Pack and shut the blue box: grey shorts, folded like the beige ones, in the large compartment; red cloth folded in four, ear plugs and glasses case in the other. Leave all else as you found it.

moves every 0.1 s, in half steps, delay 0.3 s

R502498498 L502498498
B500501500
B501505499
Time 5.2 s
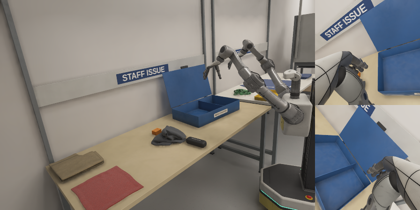C517 R688578755500600500411500545104t509490633i525612635m507613635r489613631e772583766 L607580667500600500589500455104t509510633i525388635m506387635r489387631e657582588

B502511497
B503517495
B503523494
B504528493
B505533492
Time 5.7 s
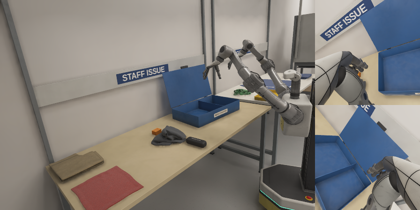C517 R687579754500600499411500546104t509490633i525612635m507613635r489613631e771583764 L606580666500600500589500454104t509510633i525388635m507387635r489387631e655582586

B507538491
B508542489
B508547488
B508552487
B509556486
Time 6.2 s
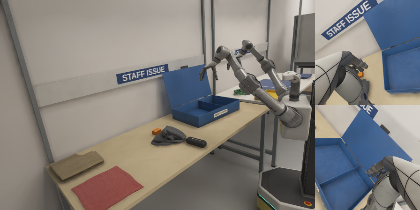C517 R680578742500600500412500548104t509490633i525612635m507613635r489613631e765583751 L597580656500600500588500452104t509510633i525388635m506387635r489387631e645582577

B510559485
B511562484
B511566483
B512568483
B512570482
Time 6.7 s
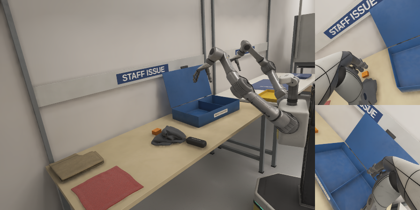C517 R668578723500600500415500553104t509490633i525612635m507613635r489613631e754583729 L581580642500600500585500447104t509510633i525388635m506387635r489387631e625582561

B512572482
B513574481
B513575481
B513575481
B513575481
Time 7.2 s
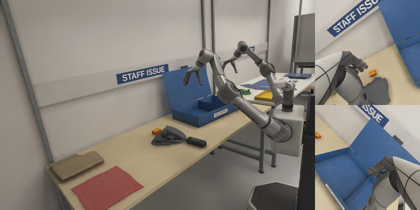C517 R651579700500600500419500558104t509490633i525612635m507613635r489613631e738584700 L559580625500600500581500442104t509510633i525388635m506387635r489387631e598582541

B513575481
B513575481
B513573481
B513571482
B512569482
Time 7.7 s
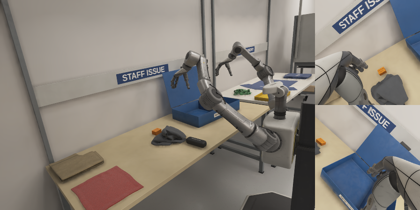C517 R634578679500600500422500563104t509490633i525612635m507613635r489613631e718584671 L536580609500600500578500437104t509510633i525388635m506387635r489387631e567582522

B511567483
B511565484
B511562485
B510558485
B509553486
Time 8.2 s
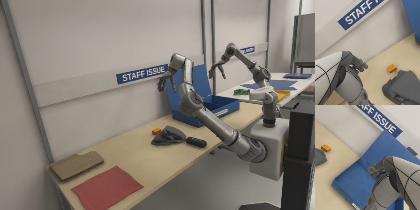C517 R612578656500600500427500569104t509490633i525612635m507613635r489613631e698584644 L510580594500600500573500431104t509510633i525388635m506387635r489387631e537582506

B508549487
B507546488
B507541490
B506536491
B505530492
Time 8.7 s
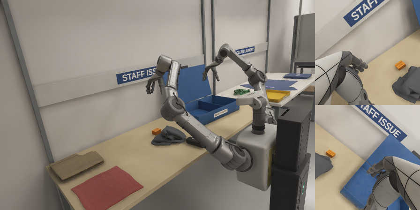C517 R596578641500600500431500572104t509490633i525612635m507613635r489613631e680583624 L490580584500600500569500428104t509510633i525388635m506387635r489387631e513582494

B504525493
B503520495
B502515497
B502509498
hold
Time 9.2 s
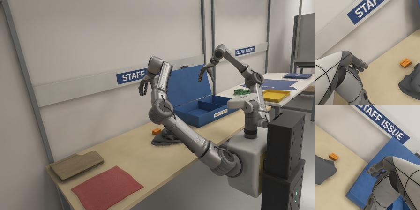C517 R586578633500600500433500574104t509490633i525612635m507613635r489613631e669583612 L480580579500600500567500426104t509510633i525388635m506387635r489387631e497582488

hold
hold
hold
hold
hold
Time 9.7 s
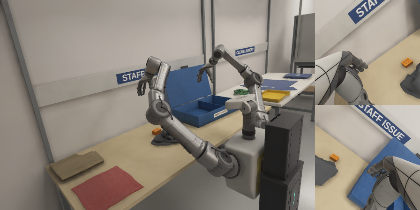C517 R584579631500600500433500575104t509490633i525612635m507613635r489613631e666583609 L477580578500600500566500425104t509510633i525388635m506387635r489387631e493582486

hold
hold
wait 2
Re503496504 Le494496499
Re505492507 Le489492496
R501500496e508490509 L501500496e487490494
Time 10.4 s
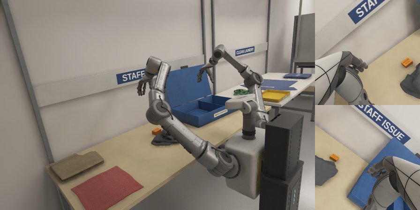C517 R584578631500600500433500575104t509490633i525612635m507613635r489613631e666583609 L477580578500600500566500425104t509510633i525388635m506387635r489387631e494582486

Re510490508 Le487490494
Re512486508 Le486486492
Re512482508 Le484482491
R500500498e514480510 L500500498e482482491
Re514480510 L500500498e482480491
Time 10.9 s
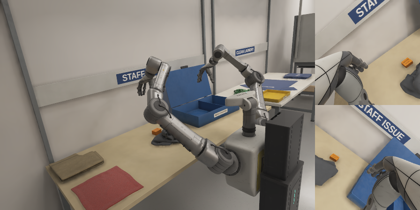C517 R584579631500600500433500575104t509490633i525612635m507613635r489613631e669581611 L477580578500600500566500425104t509510633i525388635m506387635r489387631e491579485

Re514478510 Le482478489
Re515476507 Le482476489
Re515474507 Le482476491
Re514474508 Le484476491
Re514476508 Le485476493
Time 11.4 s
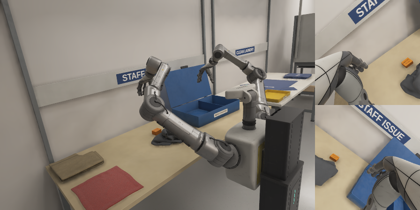C517 R584579631500600500434500575104t509490633i525612635m507613635r489613631e673576613 L477580578500600500566500425104t509510633i525388635m507387635r489387631e487574481

Re513474506 Le485476493
R502498498e513474506 Le485476493
Re511474506 Le486476492
Re509474507 Le487476494
Re511472506 Le487476496
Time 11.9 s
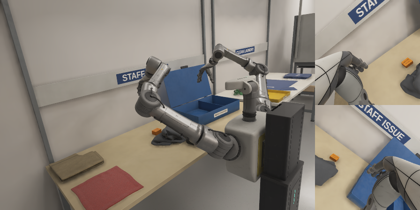C517 R584579631500600500433500575104t509490633i525612635m507613635r489613631e677569614 L477580578500600500566500425104t509510633i525388635m506387635r489387631e483567477

Re511470504 Le487474494
Re509474505 Le489478496
R501496496e505478503 Le491482497
Re503482504 Le494486499
Re503484504 Le494486501
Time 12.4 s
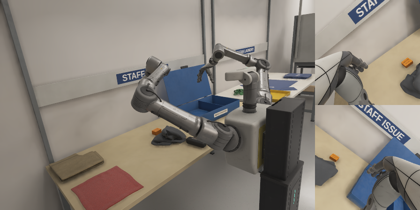C517 R584579631500600500434500575104t509490633i525612635m507613635r489613631e681561615 L477580578500600500566500425104t509510633i525388635m506387635r489387631e479559475

L499496496
Re500490502 Le496492503
L502496498
L502496498
hold
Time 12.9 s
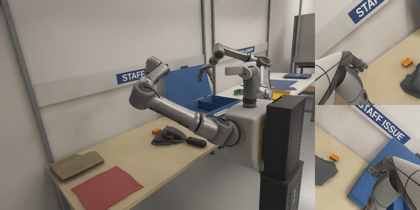C517 R584579631500600500433500575104t509490633i525612635m507613635r489613631e683557616 L477580578500600500566500425104t509510633i525388635m506387635r489387631e478555474

hold
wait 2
R497500492496500503500
R489502484491498506500
R481506473485498509500
R473508462478498514500
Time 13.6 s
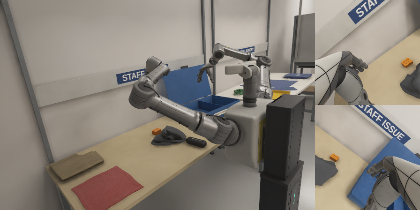C517 R584579631500600500434500575104t509490633i525612635m507613635r489613631e683556615 L477580578500600500566500425104t509510633i525388635m506387635r489387631e477554473

R467510451469498518500
R462508442459498521500
R458502434449498525500
R455492429442502528500
R453480427432506530500
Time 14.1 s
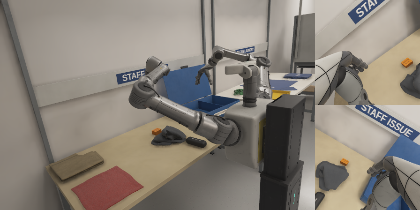C517 R578581623491598483432506573104t509490633i525612635m506613635r489613631e683558617 L477580578500600500566500425104t509510633i525388635m506387635r489387631e477554473

R451468429422512530500
R453452439412516529500
R456436457401520527500
R459426485393526525500
R460422517386532520500e500554522
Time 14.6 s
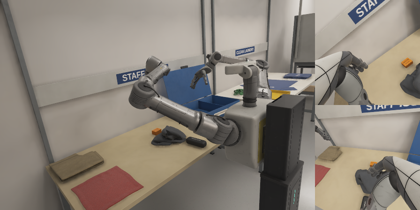C517 R565577603468570436431529566104t509490633i525612635m506613635r489613631e681564621 L477580578500600500566500425104t509510633i525388635m506387635r489387631e477554473

R464426553377538515500
R467442591370540508500
R463480604357538492500
R448536574349528471500
R435584525350512453500
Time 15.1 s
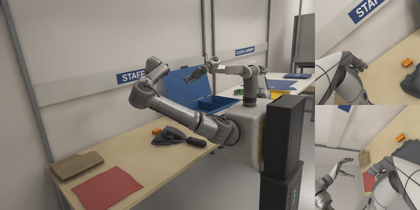C517 R553555602442484420436569534104t509490633i525612635m506613635r489613631e681575625 L477580578500600500566500425104t509510633i525388635m506387635r489387631e477554473

R431614490354504442500e461516519
R438632468359502435500
R449646454362502430500
R460656446363506426500
R466648455369520425500
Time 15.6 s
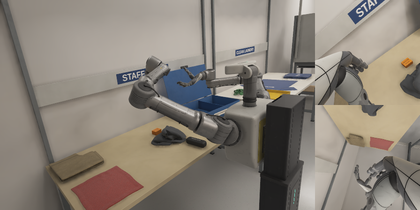C517 R539561620418445486457576451104t509490633i525612635m506613635r489613631e677584630 L477580578500600500566500425104t509510633i525388635m506387635r489387631e477554473

R469614485397536434500
R477584510429542443500e457526511
R490572512448538446500e463528510
R510574496456532445500e471528509
R525574479460524444500e469536507
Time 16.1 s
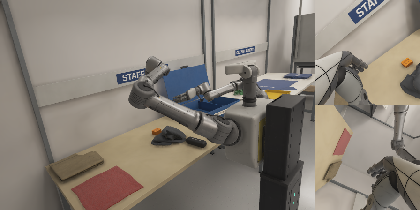C517 R525606612408526527469488406104t509490633i525612635m506613635r489613631e666591634 L477580578500600500566500425104t509510633i525388635m506387635r489387631e477554473

R537572465464518445500e473538507
R547566453468510447500e474530504
R554558448473504448500e478526504
R560548445475500449500e476530502
R560536447480496455500e476532502
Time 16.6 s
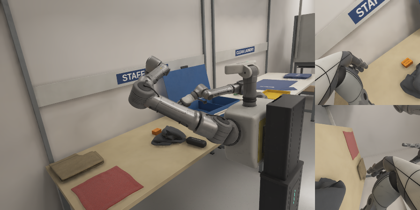C517 R530629610443578526436477427104t509490633i525612635m506613635r489613631e658601636 L477580578500600500566500425104t509510633i525388635m506387635r489387631e477554473

R557526452483494460500e484526503
R552518459486492466500e482520501
R547512466489492471500e486518500
R538508473492494477500e488514500
R527504481493494485500e490512500
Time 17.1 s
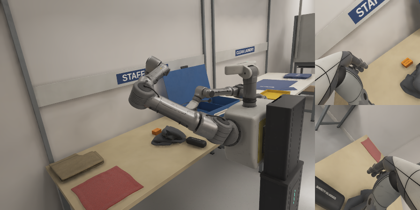C517 R546642596481598508429492430104t509490633i525612635m506613635r489613631e654608637 L477580578500600500566500425104t509510633i525388635m506387635r489387631e478554473

R516500489496496490500e494510501
R507500495
R502496498
hold
hold
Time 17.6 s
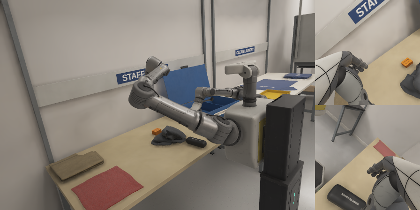C517 R556645589499600500433499426104t509490633i525612635m506613635r489613631e653612637 L477580578500600500566500425104t509510633i525388635m506387635r489387631e477554473

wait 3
R502498498
hold
hold
L502500500
R502500498 L502510512t500499500i500501500m500501500r500501500
R499506496t500501500i500499500m500498500r500498500 L503524528i500502501m500502500r500502500
R499512496t500504501i500498501 L504542548500498500500t500496501i500502501
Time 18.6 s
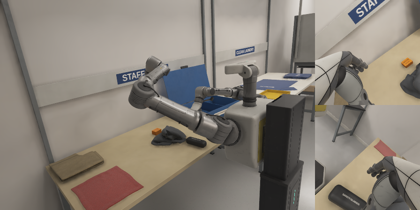C517 R557645589500600500433500426104t509490633i525612635m506613635r489613631e652611637 L477580578500600500566500425104t509510633i525388635m506387635r489387631e477554473

R499516494t500502500m500499500r500499500 L505556564t500498500i500502500
R499520494t500501500m500499500r500499500 L504562568t500496501r500502500
R499522494t500501500i500498500m500498500r500498500 L506562568502498502500t500492502i500503501m500502501r500504500
R499524494t500504501m500499500 L505560566t500499500i500496499m500503500r500503500
R499526494500502500500t500509502i500496501m500498500r500498500 L505560566502498500500t500499499i500497498m500504499r500503500
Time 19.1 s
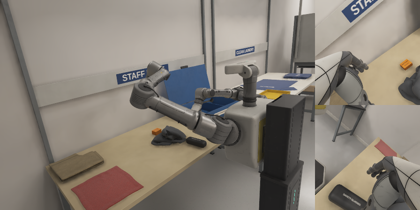C517 R556647588500600500433500426102t509493634i525611635m506611635r489611631e652613637 L477590589500600499567499426100t509507634i525393636m506389635r489389631e477557482

R499528494t500501500i501500500m500499500 L505562566m500503500e511534565
R499530496t500503500i500497500m500498500r500498500 L503564566t500499499i500502499m500503500r500503500e515532564
R501530496t499496499i500501499 L503564564502498502500t500497500i500501500
R501532496t500501500i499500500r500498500 L503564564t500490501i500505501m500504500r500503500
R499534494t500510501i500495501m500496500r500498500 L505564564502498502500t500498500i500502500m500501500r500501500
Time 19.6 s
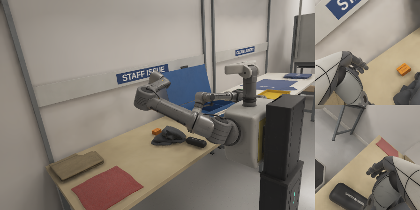C517 R556655587500600500432500427094t510498635i525607636m506609635r489609631e652617637 L478607608501600499568499427094t510503634i524393635m506394635r489393631e479565499

R499534496t500501500i500497500m500497500r500498500 L503564564t500499500i500504500m500503500r500503500
R500534498t499502500i500498500r500498500 L503564562502498502500t500499500i500499500m500501500
R502536498t499508500i500495500m500496500r500498500 L503564562t500492501i500503501m500503500r500503500
R501538496t500498499i500500499m500498500 L503564562502498502500t500499500i500501500m500501500e540546566
R501542496t499502500i500497500m500497500r500498500 L503566562t500501499i500502499m500503500r500503500
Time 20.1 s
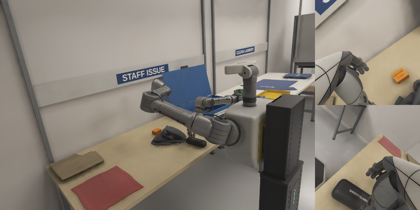C517 R555664587500600500432500427087t510501635i525603636m506605635r489606631e652623636 L478624626500600499569499428085t511498634i524398636m506398635r489397631e484575516

R500546498t499495499i500502500m500499500 L502566560502498502500i500501499r500502500
R500548498r500498500 L502566557502496502500t500500499i500503500m500503500r500502500
R500540498t500501500i500498500m500499500 L502554546t500494501
R502528498t500499499i500500499m501500500 L501538532t500499500
R501514496t500502500i500501500m500499500 L500516514t500501500
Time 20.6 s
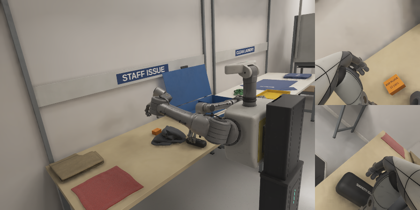C517 R556676587500600500432500427084t511502634i525602636m506602635r489603631e653630634 L479642643500600499571499429080t511496634i524400635m506401635r489401631e494588533

Rt500498500i500501500m500501500 L500502502
R499498496t500499500 L499498496
hold
hold
hold
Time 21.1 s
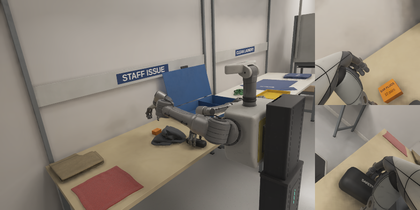C517 R556681587500600500432500427084t510501634i525602636m507602635r489602631e654634633 L479649649500600500571500430077t511495634i524402636m506402635r489402631e502596541

Rm500499500 L501496494
hold
L499496494
hold
hold
hold
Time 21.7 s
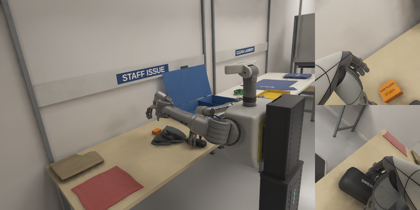C517 R556681587500600500432500427084t510501634i525601636m507601635r489602631e654634633 L479649649500600500571500430077t511495634i524402636m506402635r489402631e502596540

Rt500503500i500498500m500496500r500496500
Rt501506500i500494500m500493500r500493500
Rt501509500i500491500m500490500r500490500
Rt502511500i500490500m500490500r500489500
Rt502511500i500489500m500489500r500489500
Rt502510500i500489500m500494500r500494500
Rt500503500i500496500m500495500r500495500
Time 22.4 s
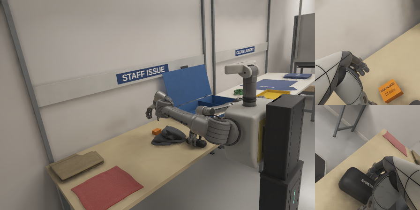C517 R556681587500600500432500427069t512508634i525594636m507593635r489593631e654634633 L479649649500600500571500430077t511495634i524402636m506402635r489402631e502596540

Rm500499500r500499500
Rt500511499i500495499m500497499r500499500
Rt501520498i499490499m500495499r500498500
Rt501522496i499489498r500497500
Rt502523496i499487498m500492499
Rt502522496
Rt501522496
Rt501522496
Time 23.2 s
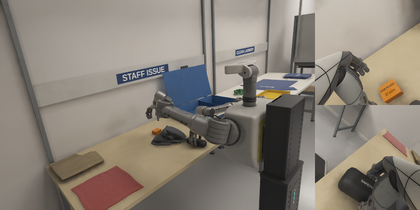C517 R556681587500600500432500427053t513516634i525585635m507585635r489586631e654634633 L479649649500600500571500430077t511495634i524402636m506402635r489402631e502596540

Rt501522496r500496499
Rt501522496
R502488498500504500500t501522496 L502504500i501501500
R502468500500508500500t501522496r500497500 L505518507
R505446503502512500500t501523496 L511534514500498500500t500499500i500499500r500501500
R507430507500518500500t501523496 L512548520500496500500i500501500m500501500
R508424509500524500500t501523496 L509548517t500498500i500499500m500501500
R508430513500528500500t501522496 L505542507t500499500i500501500
R508436513500530500500t501523496 L502538498i500501500m500501500r500501500
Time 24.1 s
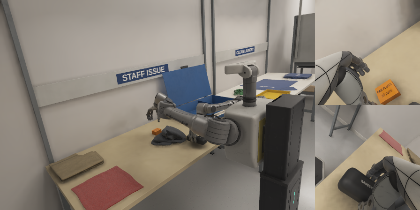C517 R556673588500600500427500432053t513516634i525584635m507585636r489585631e655631634 L480655652500600499572500431077t511495634i525402636m506402635r489402631e505599543

R510440512500532500500t501523496 L501536496
R513444516500534498500t501523496 L501534496
R513444518500532500500t501523496 L501534496e519522507
R513444518500532500500t501523496 L501532496i500501500
R514448520500532500500t501523496 L501530494
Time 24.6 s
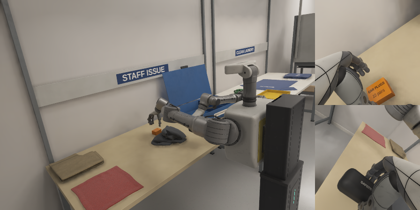C517 R559656592500600500411500454053t513516634i525584635m507585636r489585631e661621635 L481666654500600499573500431075t511494634i525403636m506404635r489403631e512607547

R514450520500532500500t501523496 L503528493
R516454520502532500500t501523496 L501526494
R516456524502532500500t501523496 L501522494t500498500r500501500
R517460528500532500500t501523496 L501520494t500499500m500501500
R517466528500532498500t501523496e508510499 L501518494t500498500e521516506
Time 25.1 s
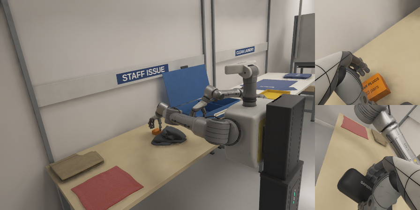C517 R563643598500600499402500483053t513516634i525584635m507585636r489585631e667611635 L481675655500600499572500431074t511494634i525404636m506404635r489403631e514613548

R519470527500532498500t501523496e490556500 L503516493t500500501i500501500e522520508
R519476529502532500500t501523496e480580499 L501512494e523520506
R520482531502532500500t501523496e482574499 L501510492
R519488527502528498500t501523496e486552498 L503504493i500499500r500501500
R516492522502522498500t501522496e489534498 Lt500494500i500503500m500502500
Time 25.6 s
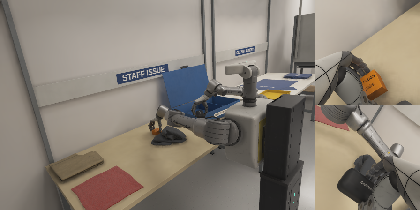C517 R567634606500600499401500512053t513516634i525584635m507585636r489585631e671611634 L481681655500600500572500431073t511493634i525405636m506404635r489404631e518617550

R510496512502514498500t501522496e494520499 Lt500502499i500501500m500501500
Rt501523496 L502498489t500502500i500500499
R500498498t501523496 Lt500502500i500499500
Rt501523496
Rt501522496
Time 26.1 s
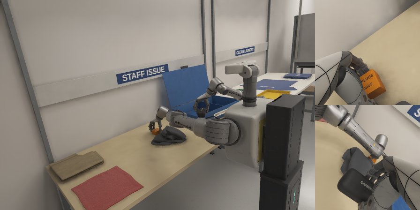C517 R571632612500600499405500532053t513516634i525584635m507585636r489585631e668623634 L481682656500600500572500431070t512492634i525406636m506406635r489405631e521619551

Rt501522496
Rt501523496 Lt500501500i500501500m500502500r500502500
Rt501523496 Lt500497500i500504500m500505500r500505500
Rt501523496 Lt501494500i500508500m500508500r500508500
Rt501522496 Lt502491500i500510500m500510500r500510500
Rt501522496m499492498 Lt502491500i500511500m500511500r500511500
Rt501522496 Lt502491500i500511500m500507500r500510500
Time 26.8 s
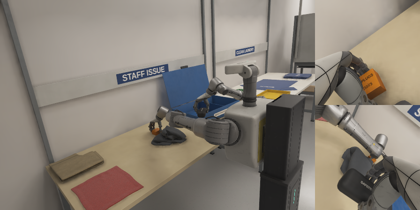C517 R571632612500600500405501532053t513516634i525584635m507585636r489585631e668623634 L481682655500600500572500431070t511493634i525407636m506408635r489407631e521619551

Rt501523496 Lt502490500i500505500m500505500r500505500
Rt501523496m500492498 Lt500500499i500501500m500501500r499500500
Rt501523496 Lt500494499i500503499m500502499r500501500
Rt501523496 Lt501489498i499507499m500503499
Rt501523496 Lt501485498i499508499m500504499
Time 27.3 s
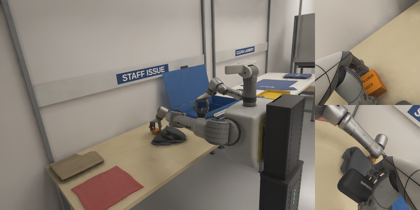C517 R571632612500600500405500532053t513516634i525584635m506585636r489585631e668623634 L481682655500600500572500431047t513483635i525420636m506420636r489420631e521619551

Rt501523496 Lt501486498r500502499
Rt501523496 Lt501484498i499509498m500506499r500503499
Rt501523496 Lt501485498
Rt501523496 Lt501484498r500502500
Rt501523496 Lt501484498
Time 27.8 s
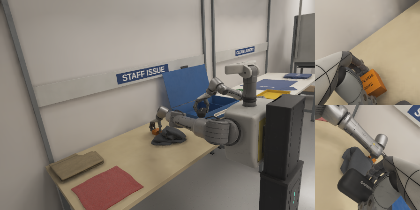C517 R571632612500600500405501532053t513516634i525584635m506585635r489585631e668623634 L481682655500600500573500431045t513482634i525421636m506420635r489420631e521619551

Rt501523496 Lt501484498
Rt500523496r500496499 Lt501484498
Rt500523496 Lt501484498
R496496499500502500500t500523496 L503486491t501484498
R488496502500506500500t500523496r500497500 L502466489t501484498
R479494506500512500500t500523496 L502442487t501484498
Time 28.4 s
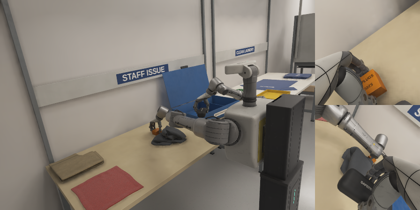C517 R571632612500600500405501532053t513516634i525584635m506585635r489585631e668623634 L481682655500600500572500431045t513482634i524422635m506421635r489421631e521619551

R471494507500516500500t500523496 L504422485t501484498
R467492510502518500500t500523496 L505414483t501484498
R467494510502520502500t500523496 L505414481t501484498
R469494509500518502500t500523496 L504424479500502498500t501484497e475450484
R471494507500516500500t500523496 L504432477t501484497e477454482
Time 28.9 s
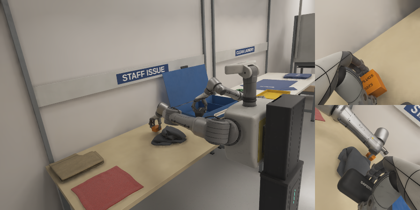C517 R567631614500600499408501539053t513516634i525584635m506585635r489585631e663623635 L481672654499600500573500431045t513482634i524422635m506421636r489421631e512611547

R471494507502514500500t500523496 L502438473500504500500t501484498i500508499e475458482
R471492507502514500500t500523496 L499444470500506498500t501484498
R473492507500512500500t500523496 L496444462500506498500t501484498
R472492505502512500500t500523496e470488503 L495446456t501484497
R474494504502512502500t500523496e476480502 L493446450500504500500t501484497
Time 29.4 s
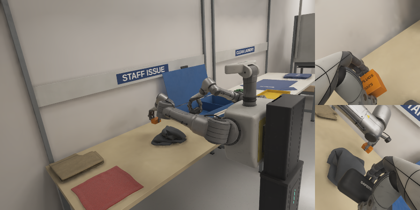C517 R559630617500600499415500553053t513516634i525584635m506585635r489585631e652622636 L482653650499600500571501430045t513482634i525422635m506421636r489421631e502597541

R474494504500512502500t500523496e482478503 L490448443498506498500t501484497
R475492506500512500500t500523496e476478502 L487450435498506498500t501485497
R477492506502512500500t500523496e478480502 L484454432498506498500t501485497i499509498
R476494504502512500500t500523496e478480502 L481456426500506498500t501485498
R476494504500512500500t500523496e480478501 L478458421500506498500t501484498
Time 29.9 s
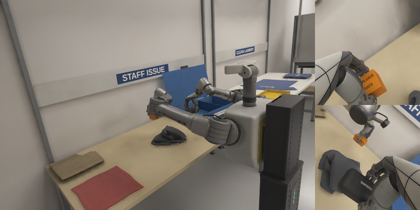C517 R552630619500600500421500562053t513516634i525584635m506585635r489585631e645618637 L480641640499600501569501427045t513482634i525421636m506421636r489421631e491587529

R476494504500512500500t500523496e476480500 L477462415t501484498
R478490504500512502500t500523496e480480499 L475464411498504498500t501484498
R480494501500512502500t500523496e480478499 L474470405498506498500t501484498
R480494501502512500500t500523496e480478499 L473474399498506498500t501484498e466484408
R482494501502510500500t500523496e477480498 L471480393498506498500t501484498e469486402
